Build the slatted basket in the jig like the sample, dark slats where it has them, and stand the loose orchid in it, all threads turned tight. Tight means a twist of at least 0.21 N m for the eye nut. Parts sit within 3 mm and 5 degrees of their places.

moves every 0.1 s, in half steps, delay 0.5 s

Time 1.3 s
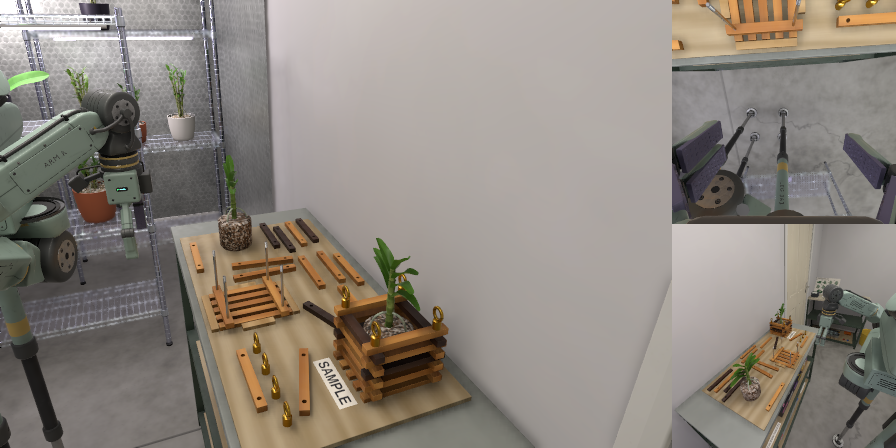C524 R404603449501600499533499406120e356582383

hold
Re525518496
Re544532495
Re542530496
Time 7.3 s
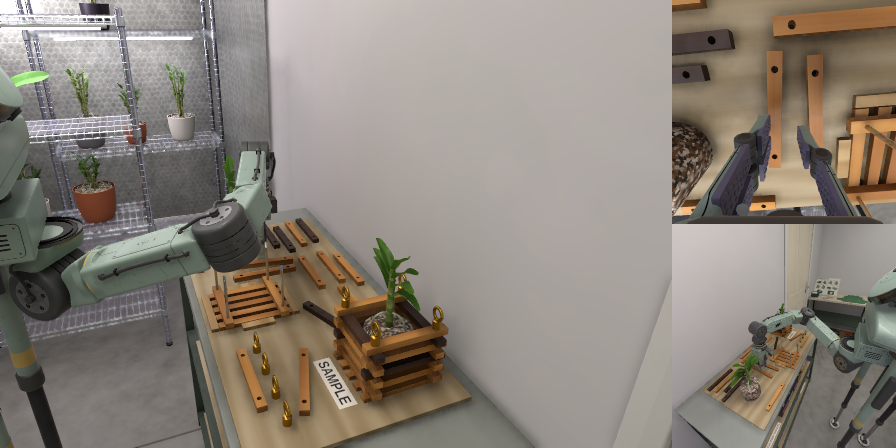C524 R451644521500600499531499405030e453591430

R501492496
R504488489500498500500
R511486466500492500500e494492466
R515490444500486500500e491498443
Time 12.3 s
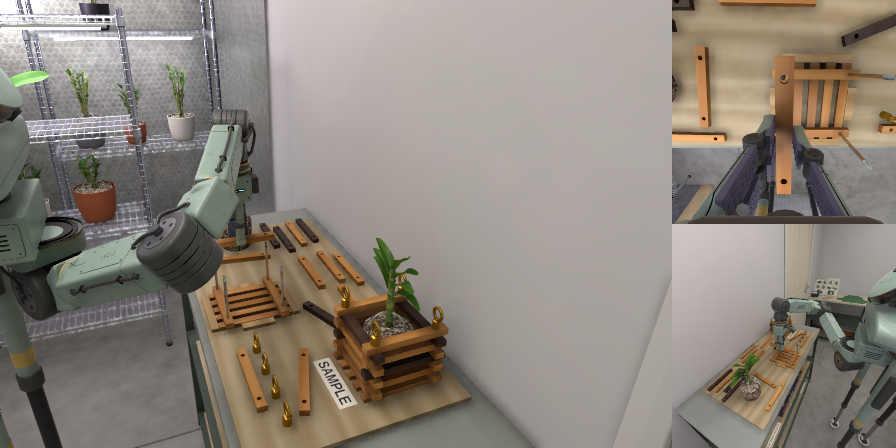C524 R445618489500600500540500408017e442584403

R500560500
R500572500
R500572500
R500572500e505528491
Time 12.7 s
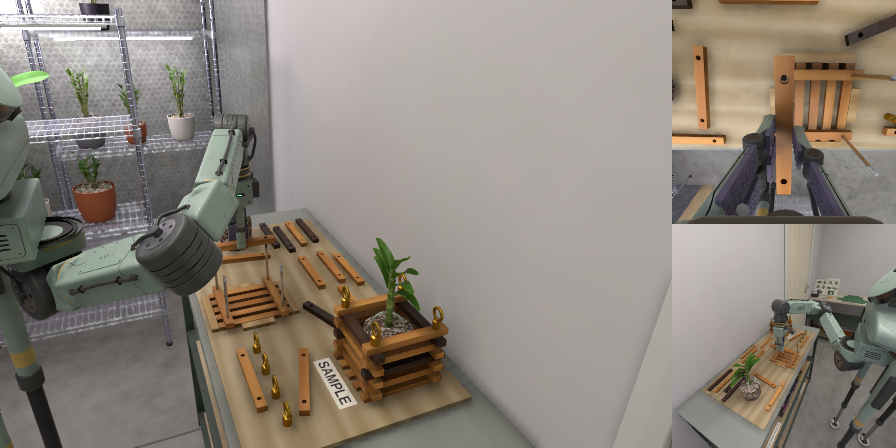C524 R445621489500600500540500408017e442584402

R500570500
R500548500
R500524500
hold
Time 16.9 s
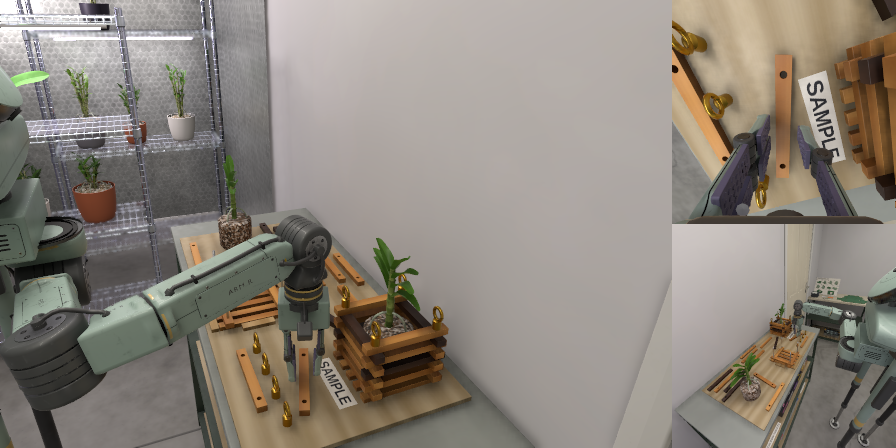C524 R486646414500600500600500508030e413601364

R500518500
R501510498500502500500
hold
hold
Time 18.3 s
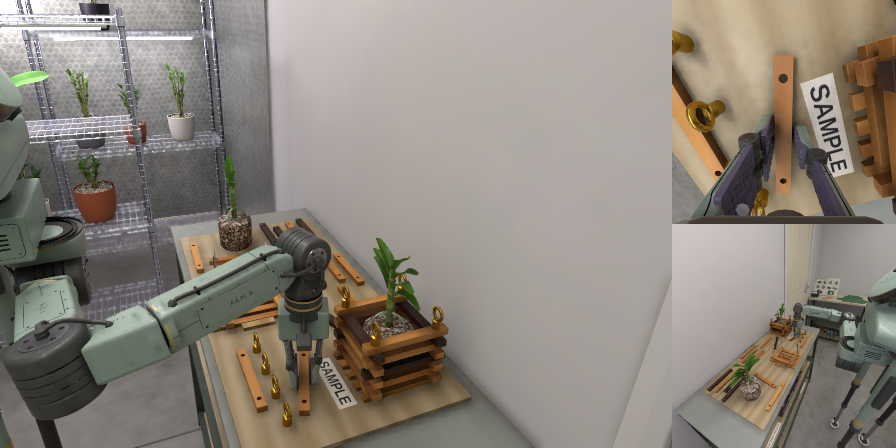C524 R486651415500600500600500507019e413604363

R499466504500504500500
R492438516500520500500e500460511
R478412535500546500500e499434519
R463402559500566500500e497424525
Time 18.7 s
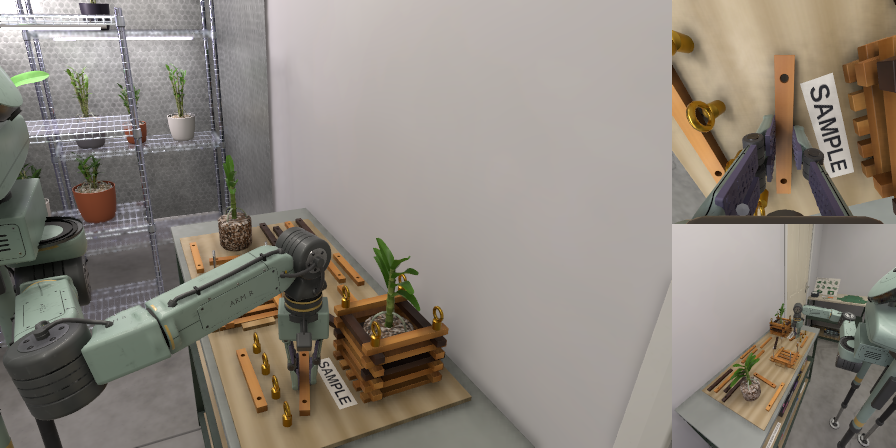C524 R486651415500600500600500507017e413604363

R449410579500576500500e496422528
R442428592502578501500e501434530
R439442599501578503500e517460530
R435452604501578503500e531482531
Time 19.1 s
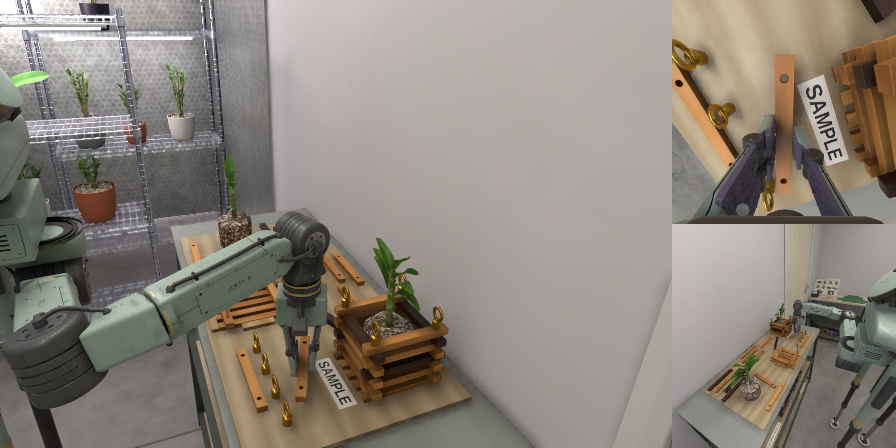C524 R485643417500600500600500498017e414601364

R434462608501580503500e535482537
R437472600502570501500e533480538
R442482593502552501500e530476539
R457494569502530501500e529494530
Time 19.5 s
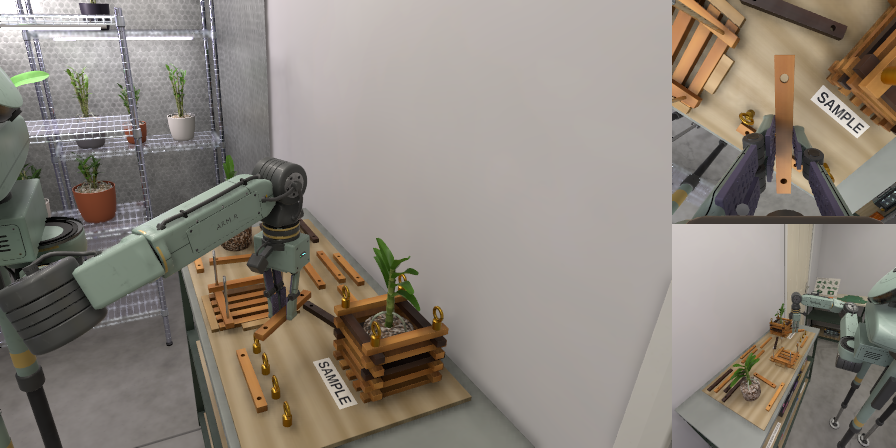C524 R475625433501600500585499447017e413585369

R478502537502514501500e526512516
R491506512e519520505
R499504502
hold
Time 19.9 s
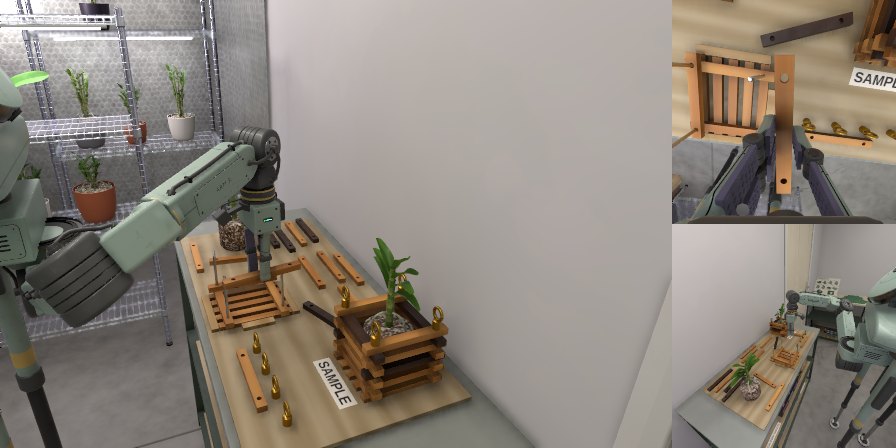C524 R462618454500600500548500412017e419580377

hold
hold
R500502500
R500504500498498499500
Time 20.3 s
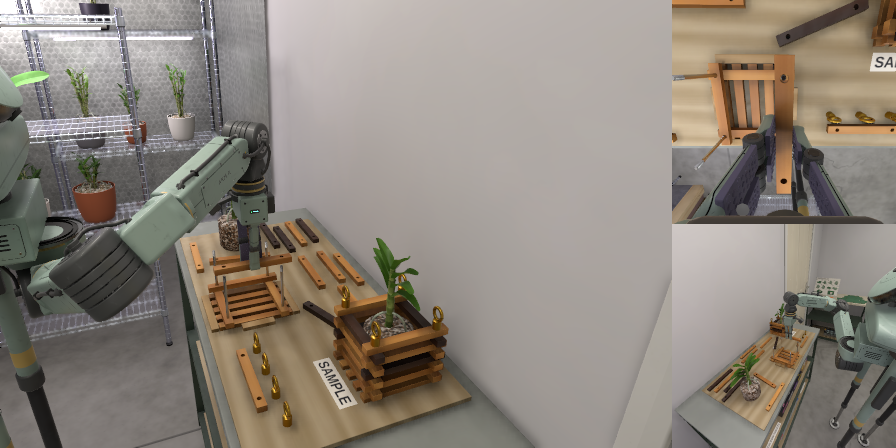C524 R457618461500600500539500408017e424581381

R500508500
R500512500
R500514500
R498518499
R500538500
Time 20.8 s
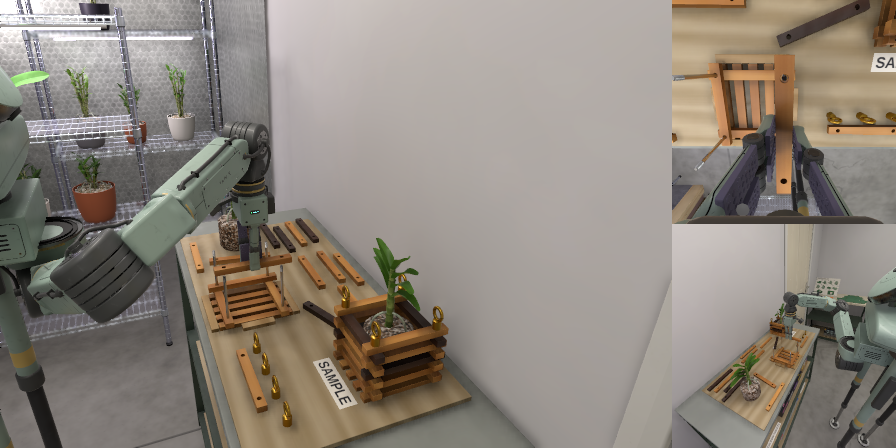C524 R457618461500600500539500408017e424581381

R501560498
R500572500e505530487
R500574500e502528488
R500574500e504530489
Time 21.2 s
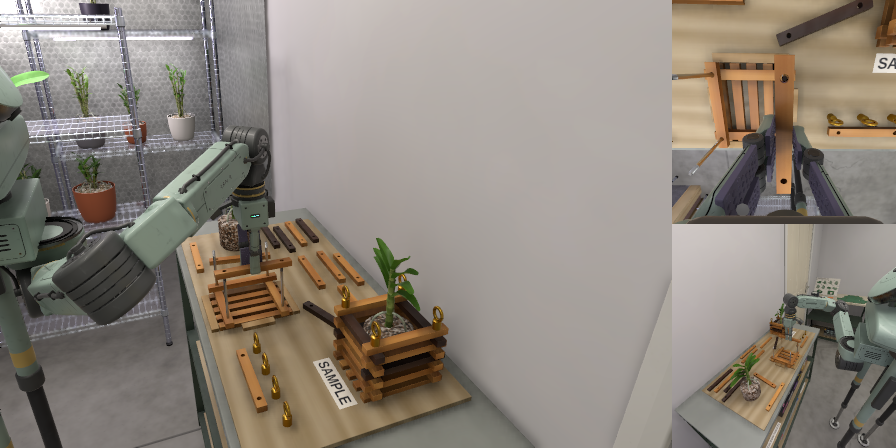C524 R457621461500600500540500408017e425582380

R500568500e505530491
R500548500
R500524500
R500508500
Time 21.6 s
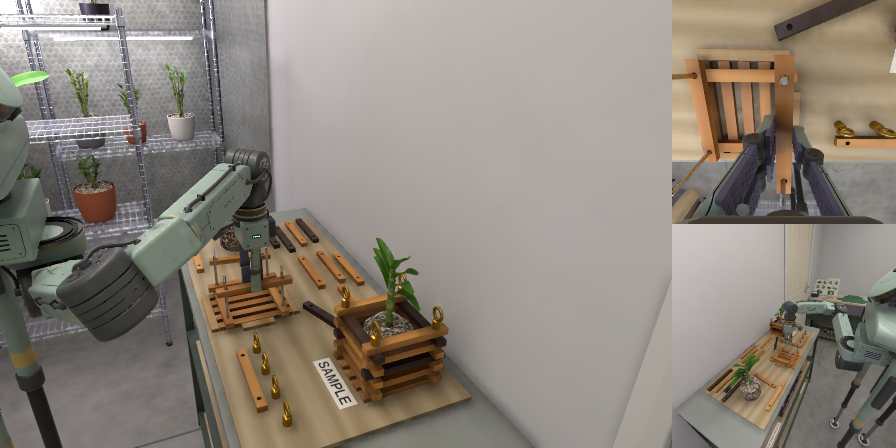C524 R457633461500600500540500408017e426587379

hold
hold
R500502500500500500513
hold
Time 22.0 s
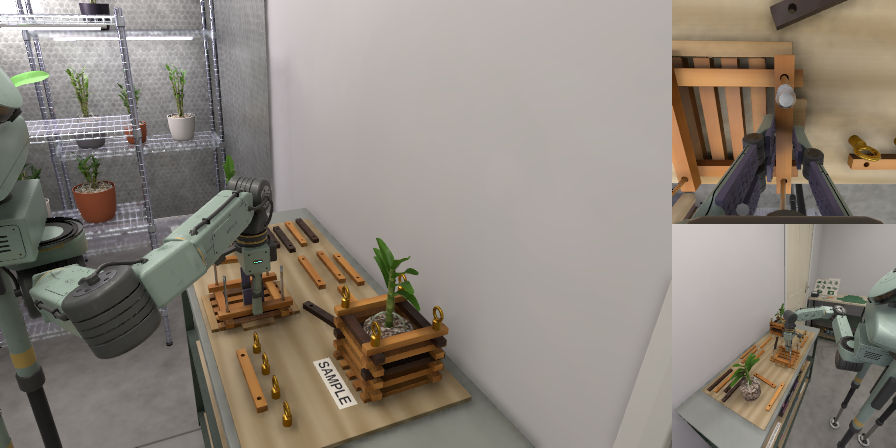C524 R457645461500600500540500408017e427592377

R500500500
hold
hold
hold
R500490500
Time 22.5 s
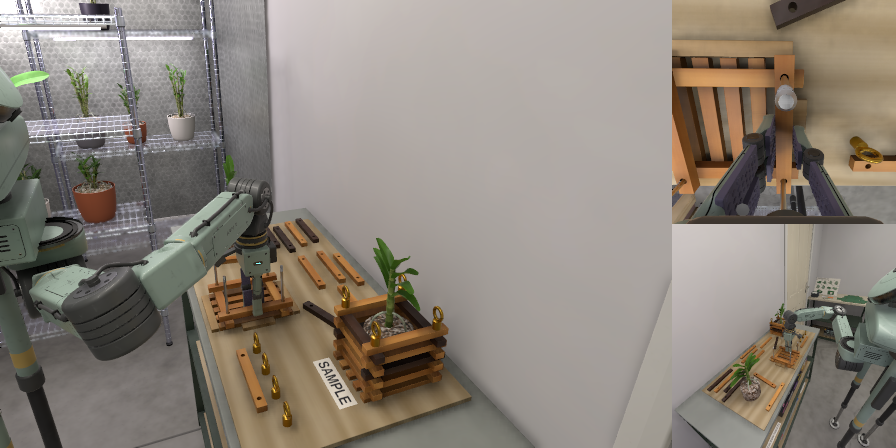C524 R457646461500600500540500408019e427593377

R500472500
R504442501500488500500
R507408503500470500500e503472516
R521392506500452500500e513470528
R539386510500436500500e526476540
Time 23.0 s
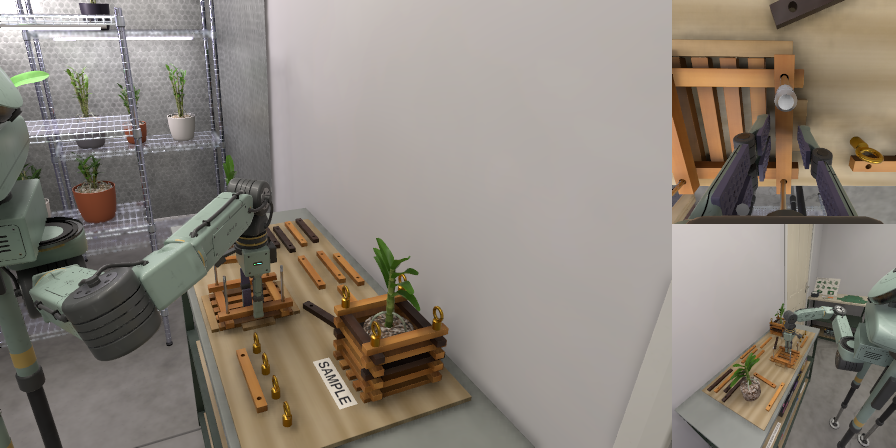C524 R457646461500600500540500408030e427593377

R562412517499430502500e542492552
R587442524499426502500e553498565
R605480528498426499500e546492564
R610516531499428497500e543504561
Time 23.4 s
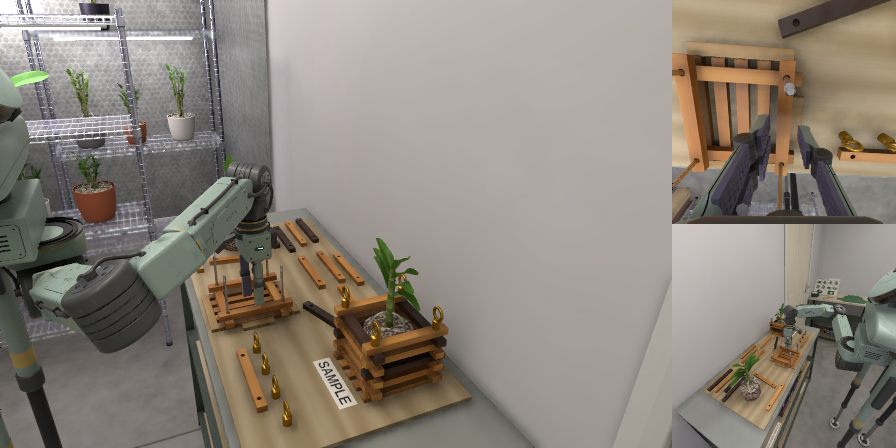C524 R458635461500600500548500412030e427590378

R611542529499426497500e549526559
R608562530501426498500e545534555
R599574526501428498500e537526550
R592582524501426498500e534534547
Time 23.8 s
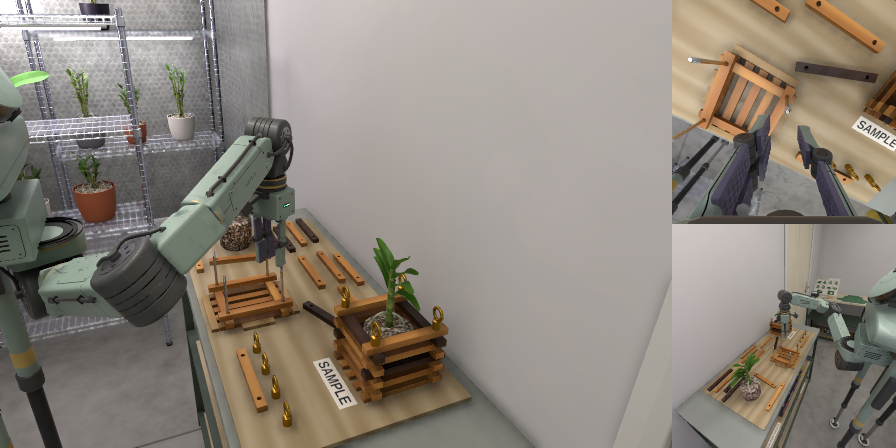C524 R470616465499600500583501444030e434587388

R582586520501434498500e533544542
R566586516501452496500e529548532
R547574511500470496500e518538520
R523550507
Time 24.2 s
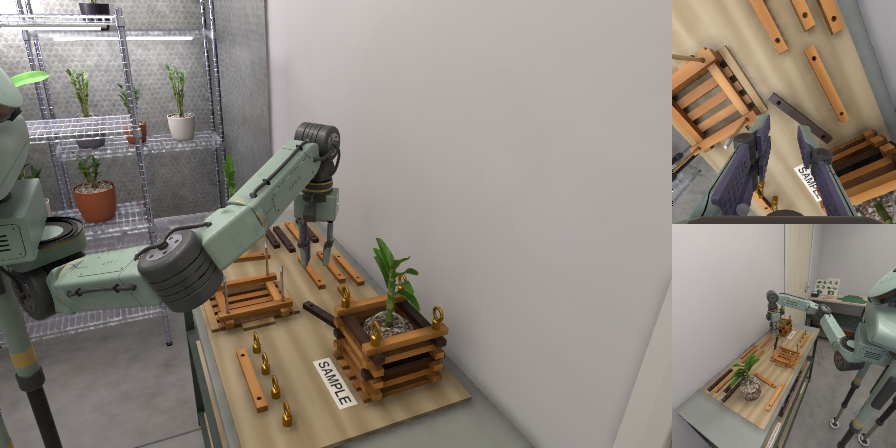C524 R492622471499600500600501492030e444590400

R509528504
hold
hold
hold
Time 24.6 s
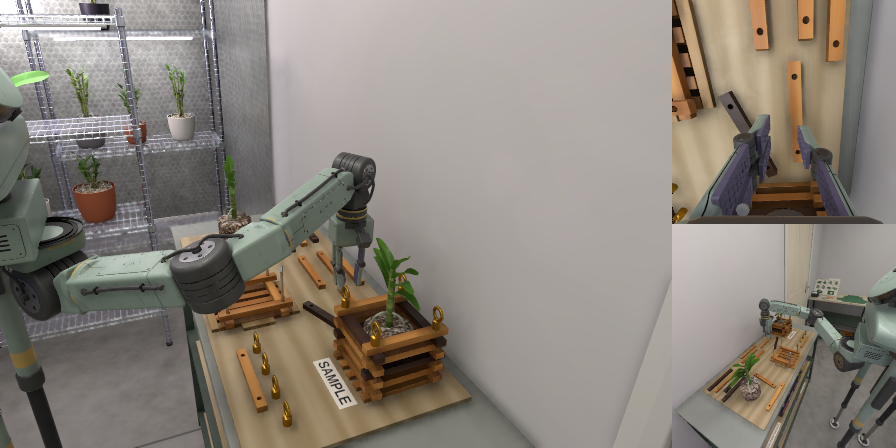C524 R508638475499600500593501536030e450598409

R500508500
R499516502
R499522502
R500524500
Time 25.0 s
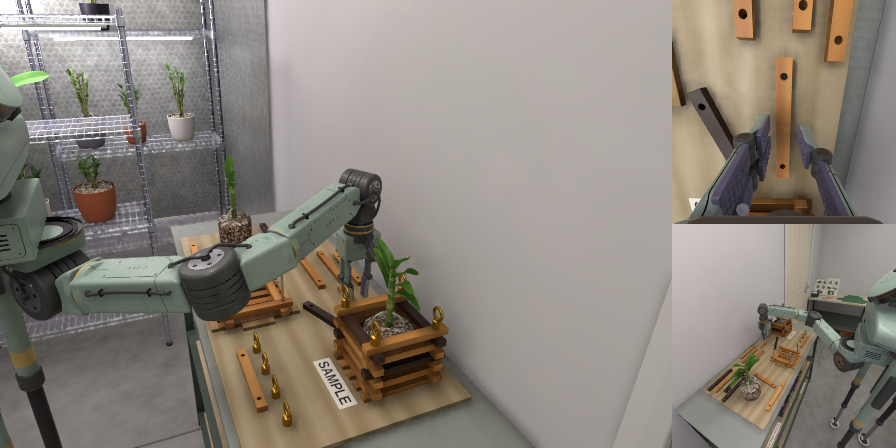C524 R511645476500600500591500541030e451601411

R500522500
R500514500
hold
R500502500
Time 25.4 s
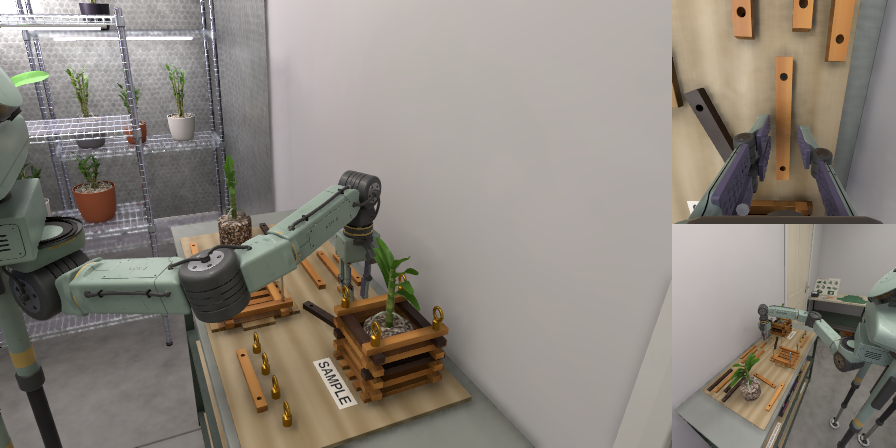C524 R511647476500600500591500541030e451602410

hold
hold
R500500500500502500479
hold
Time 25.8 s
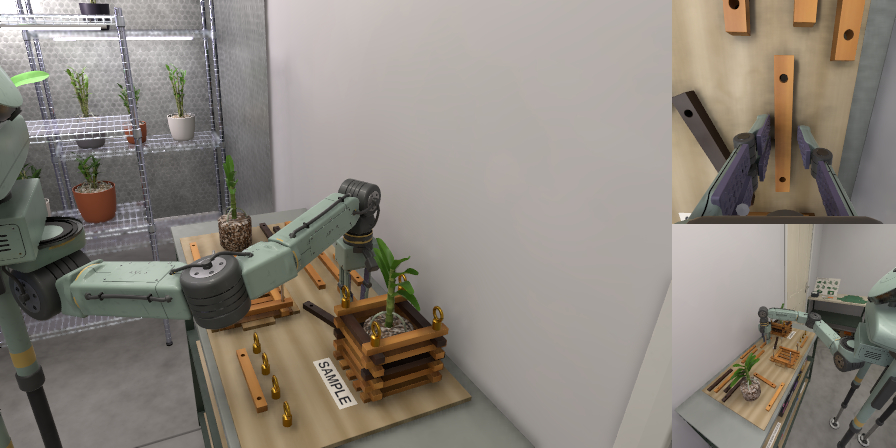C524 R511651476500600500591500541030e452605410

hold
hold
hold
hold
R500496500
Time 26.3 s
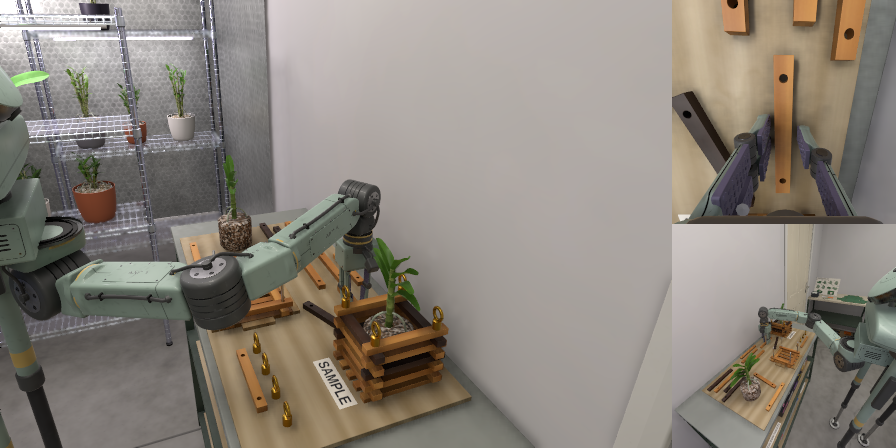C524 R511651476500600500592500540027e452605410

R497480501
R493458502e495474502
R478428502e490460498
R459408502e487452495
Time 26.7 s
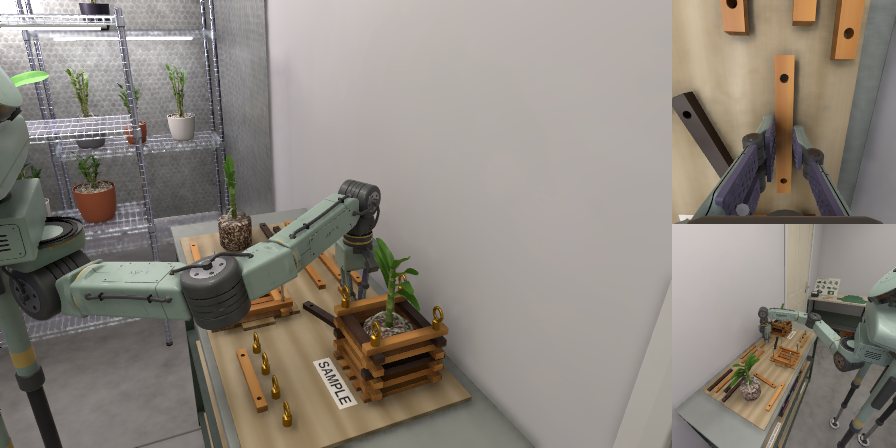C524 R511651476500600500592500540017e452605410

R436404506e480452484
R418416508e478456479
R404432511e476462474
R396444510e476466474
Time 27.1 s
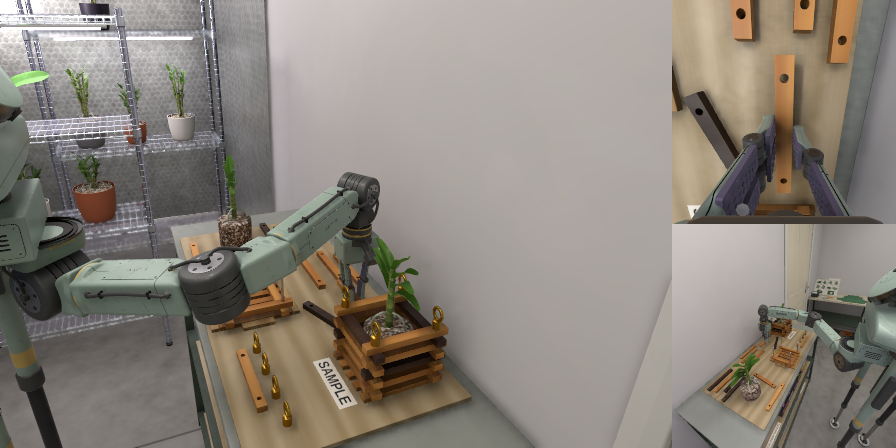C524 R510646476500600500592500540017e451603410

R391454511e476472472
R387462511e478476475
R400476512e480480480
R416488509e485486484
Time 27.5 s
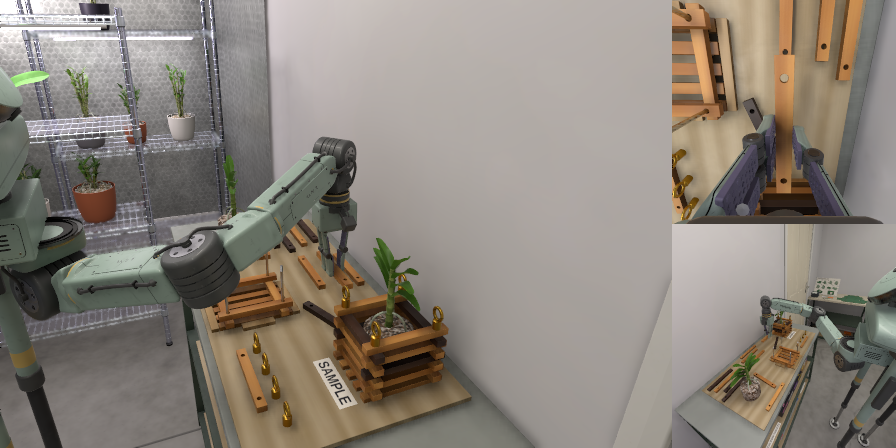C524 R496627478501600500592499540017e448593407

R449498506
R478504502
hold
hold
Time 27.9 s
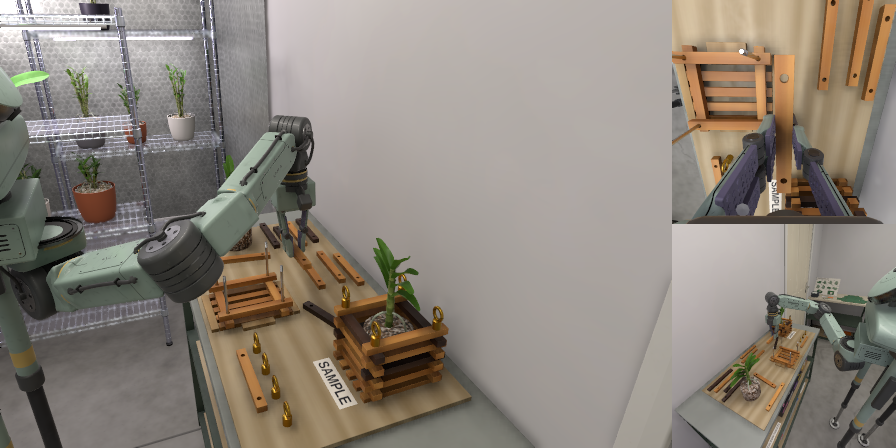C524 R474618480502600500592499540017e443587401

hold
R500502500502502501500
R502506501
R502510501
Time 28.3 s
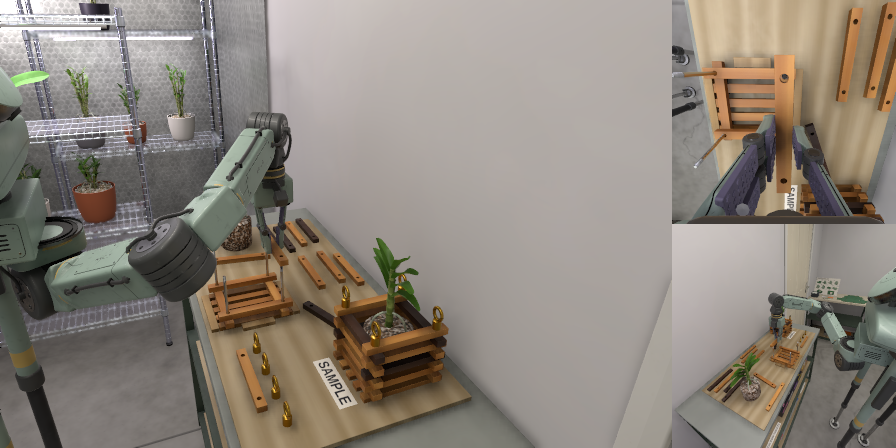C524 R465618481500600500592500540017e440585399

R500512500
R500514500
R501518498
R501534498
R500552500e504522491
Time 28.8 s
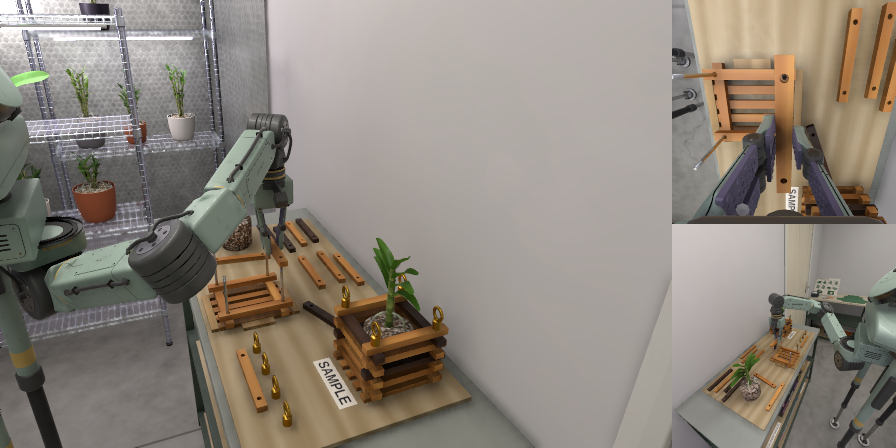C524 R465618481500600501592500539017e441586398

R500562500e504524491
R500564500e504526491
R500562500500500500500
R500560500
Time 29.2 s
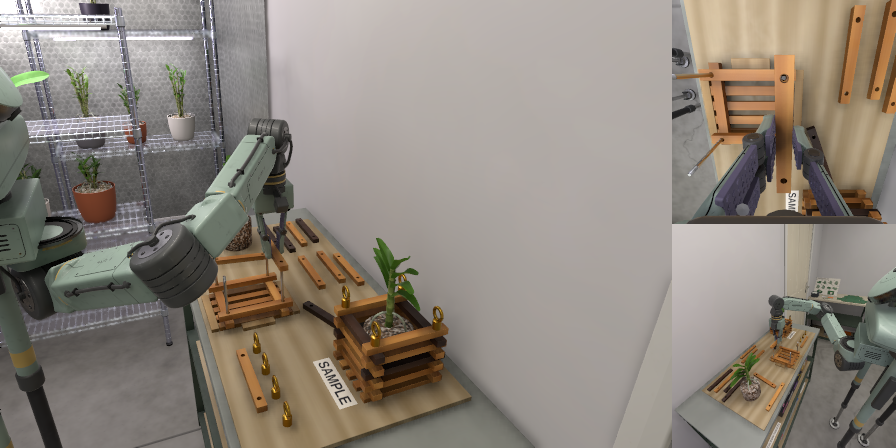C524 R465621481500600501592500539017e441587398

R500542500
R500522500
R500506500
R500502500
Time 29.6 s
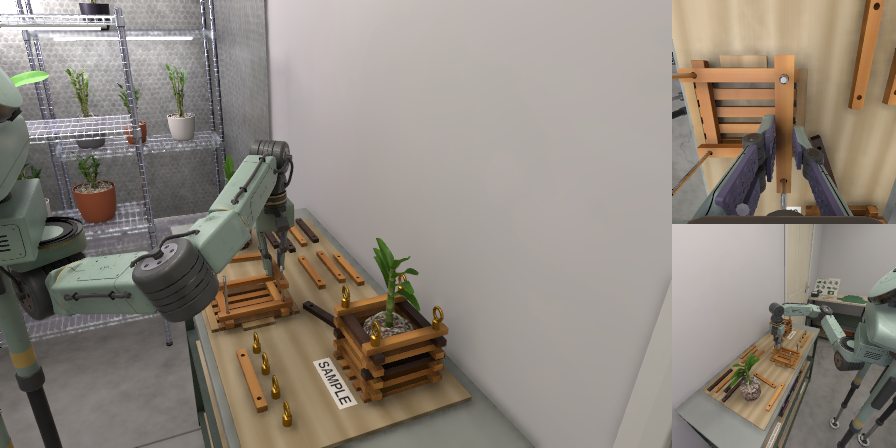C524 R465633481500600500592500539017e442592396

hold
hold
R500502500500500500513
hold
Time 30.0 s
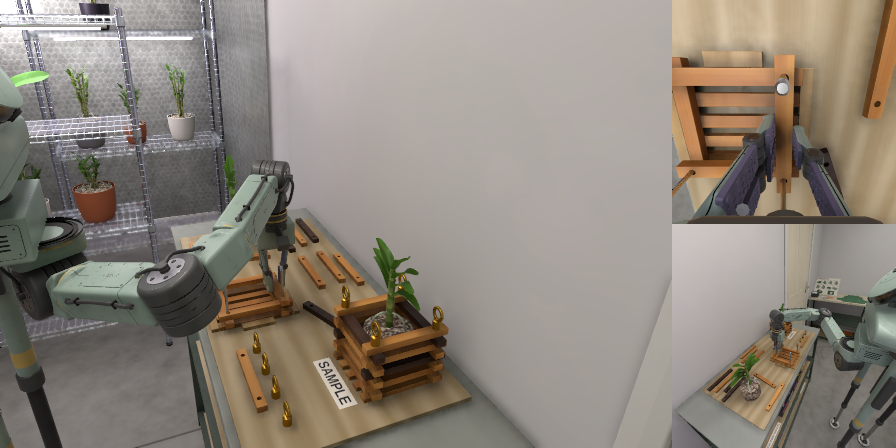C524 R465642481500600500592500539017e443597395

hold
hold
hold
hold
R500486500
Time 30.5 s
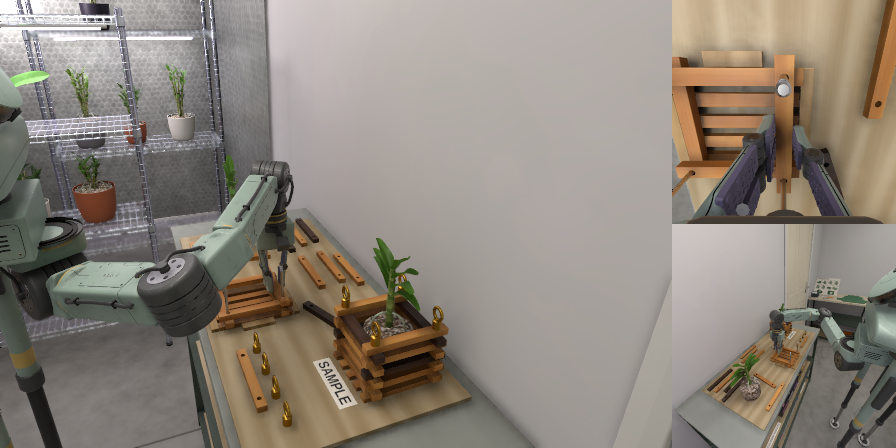C524 R465642481500600500592500539017e443597395

R500466500e497482503
R506442513e499466519
R518424532e508458541
R536436558e522464568
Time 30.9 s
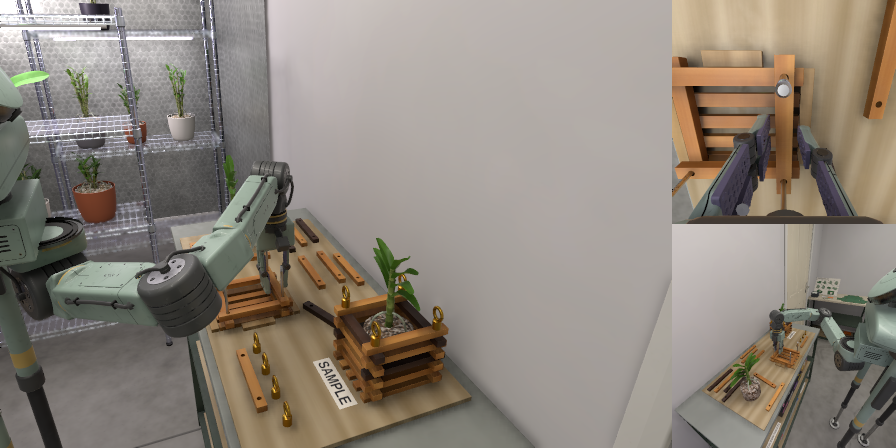C524 R465642481500600500592500539030e443597395

R549470585e533480589
R557512598500502500500e539500602
R561544604e537516601
R554564591e532530587
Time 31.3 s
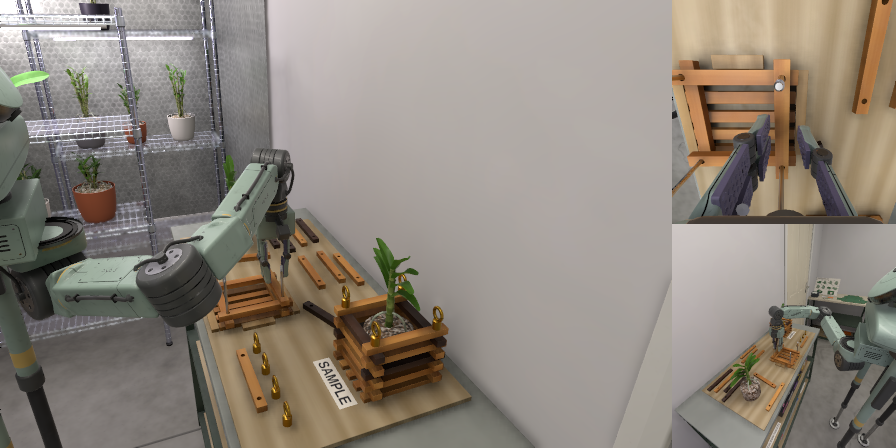C524 R466634482500600500592500539030e443594396

R544576572e526536567
R529570547e518536539
R516552525e510524519
R506528507
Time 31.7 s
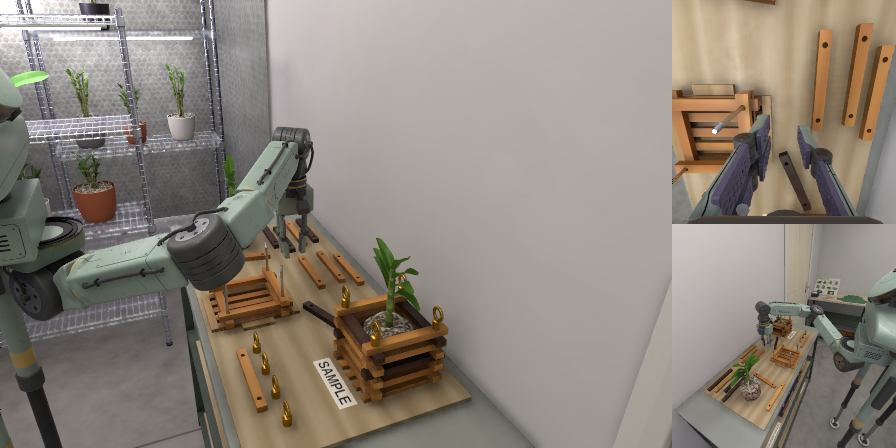C524 R476630499499600500592501539030e449589413

R500512500
hold
hold
hold
